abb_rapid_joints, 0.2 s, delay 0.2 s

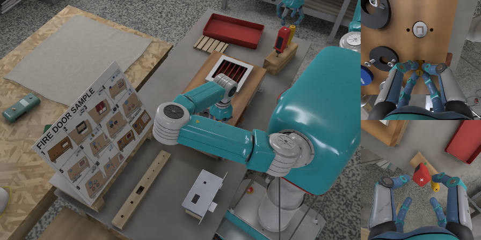R joints 81 100 -63 119 -68 94 -47, 349 -406 283, -1 1 -100, -5 -100 -1, 61, tips 0 -37 123, 38 0 123, 0 38 123, -37 0 123. L joints 93 49 -90 128 -90 73 -30, 324 126 129, 0 0 -100, -60 -80 0, 10, tips 0 12 123, 15 0 124, 0 -12 123, -9 0 123. Torso joints 440. Base. Camera -56 842 1229, 37 -47 -80, -79 -62 -1
T_ROB_R: MoveAbsJ [80.7,100.3,-62.9,119.2,-68.4,94.4,-47.4], vmax, fine, tool0;
T_ROB_R: g_MoveTo 61.5;
T_ROB_R: Set_thumb [0.0,-37.3,122.8];
T_ROB_R: Set_index [37.8,0.0,122.8];
T_ROB_R: Set_middle [0.0,37.6,122.8];
T_ROB_R: Set_ring [-37.3,0.0,123.2];
T_ROB_L: MoveAbsJ [93.3,48.5,-89.6,127.6,-89.8,73.0,-29.7], vmax, fine, tool0;
T_ROB_L: g_MoveTo 10.0;
T_ROB_L: Set_thumb [0.0,11.8,122.7];
T_ROB_L: Set_index [15.0,0.0,123.5];
T_ROB_L: Set_middle [0.0,-11.5,122.8];
T_ROB_L: Set_ring [-9.1,0.0,122.6];
Set_torso [440.1];
Set_base [0.0,0.0,0.0];

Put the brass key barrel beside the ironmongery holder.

T_ROB_R: MoveAbsJ [80.7,100.3,-62.9,119.2,-68.3,94.3,-47.4], vmax, fine, tool0;
T_ROB_R: g_MoveTo 62.0;
T_ROB_R: Set_thumb [0.0,-37.5,122.8];
T_ROB_R: Set_index [38.1,0.0,122.9];
T_ROB_R: Set_middle [0.0,37.9,122.9];
T_ROB_R: Set_ring [-38.1,0.0,122.8];
T_ROB_L: MoveAbsJ [93.8,48.6,-89.1,127.7,-89.0,73.3,-29.8], vmax, fine, tool0;
T_ROB_L: g_MoveTo 0.0;
T_ROB_L: Set_thumb [0.0,1.2,116.7];
T_ROB_L: Set_index [-4.9,0.0,112.6];
T_ROB_L: Set_middle [0.0,5.7,112.8];
T_ROB_L: Set_ring [6.7,0.0,112.4];
